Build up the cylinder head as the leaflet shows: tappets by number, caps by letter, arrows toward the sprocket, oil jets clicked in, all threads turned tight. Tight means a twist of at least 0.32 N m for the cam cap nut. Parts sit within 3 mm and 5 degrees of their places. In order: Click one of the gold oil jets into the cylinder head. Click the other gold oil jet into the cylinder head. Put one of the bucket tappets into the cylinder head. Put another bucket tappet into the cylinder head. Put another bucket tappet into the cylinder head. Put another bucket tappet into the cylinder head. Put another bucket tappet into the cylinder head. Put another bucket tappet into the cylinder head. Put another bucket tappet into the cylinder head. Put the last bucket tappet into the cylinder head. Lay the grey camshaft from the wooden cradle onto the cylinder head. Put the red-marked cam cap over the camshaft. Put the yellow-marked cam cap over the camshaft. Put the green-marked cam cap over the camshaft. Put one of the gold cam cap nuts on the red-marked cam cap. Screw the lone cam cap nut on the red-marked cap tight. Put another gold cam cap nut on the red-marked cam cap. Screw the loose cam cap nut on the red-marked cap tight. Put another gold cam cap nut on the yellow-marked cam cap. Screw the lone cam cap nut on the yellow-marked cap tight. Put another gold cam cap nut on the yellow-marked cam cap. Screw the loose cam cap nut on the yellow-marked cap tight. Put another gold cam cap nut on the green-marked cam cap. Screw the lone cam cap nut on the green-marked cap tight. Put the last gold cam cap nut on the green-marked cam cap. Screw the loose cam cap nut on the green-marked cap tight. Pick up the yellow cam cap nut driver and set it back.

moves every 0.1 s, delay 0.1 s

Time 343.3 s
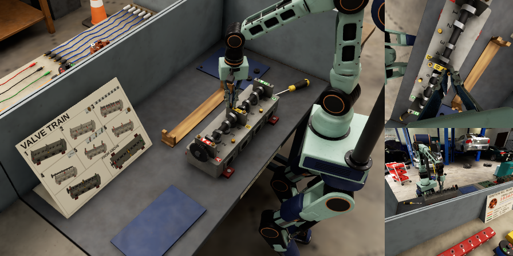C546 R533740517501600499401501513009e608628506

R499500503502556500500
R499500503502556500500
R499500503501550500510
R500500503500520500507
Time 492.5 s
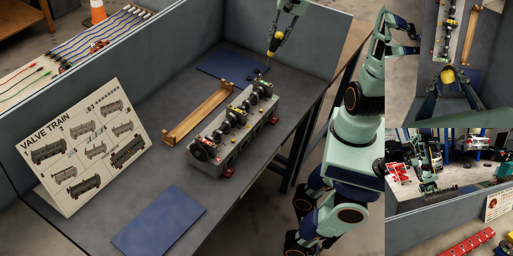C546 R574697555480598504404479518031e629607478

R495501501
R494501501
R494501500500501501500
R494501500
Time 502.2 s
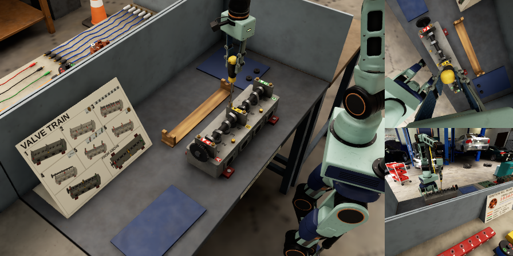C546 R532697517500600499434501575031e615610492

hold
R500500500501500500500
R500500500501503500500
R500500501501509500500
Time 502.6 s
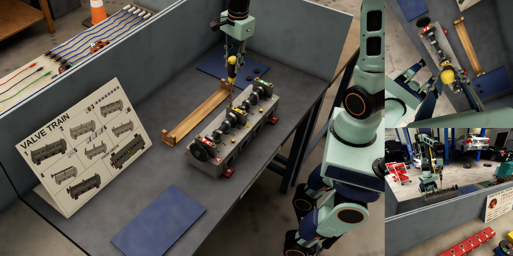C546 R532697517500600500435500576031e615610492

R500499501501513500500
R499499501501514499500
R499499501501515499500
R499499501501516500500
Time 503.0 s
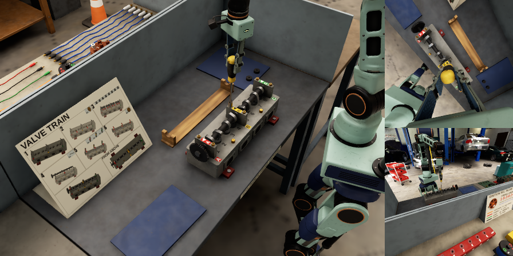C546 R532697517500600499451501587031e614611491

R499499500501516500500
R499499500501516499500
R499499500501513499500
R499499500501507500500
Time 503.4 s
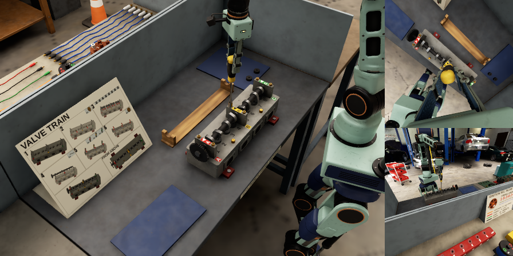C546 R532697517500600500469500595031e614610491

hold
hold
R499498500501497500500
R499498500501492500500
R500497500501493500500
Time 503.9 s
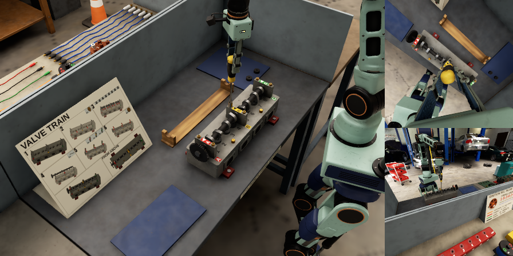C546 R532697517500600500466500594031e614611491

hold
R501500500500499500500
hold
hold
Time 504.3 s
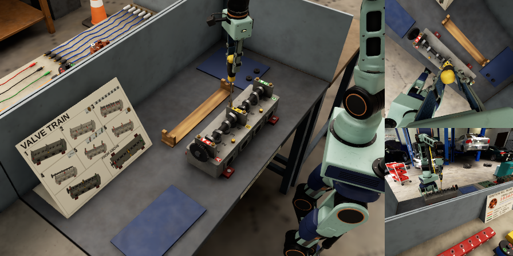C546 R532697517500600500462500592031e614610491

R500493500500498500500
R501487500499496500500
R502488499497492499500
R503493498495487497500
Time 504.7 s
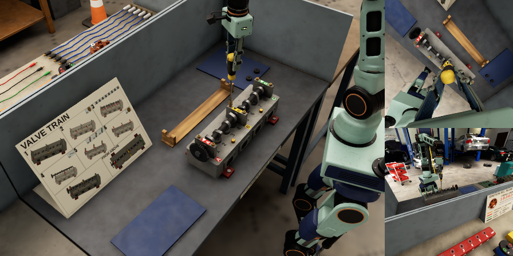C546 R532693517500600499458501591031e614610491

R504498497494484496500
R504499497494483496500
R504499497494483496500e494505516
R504501497494484496500
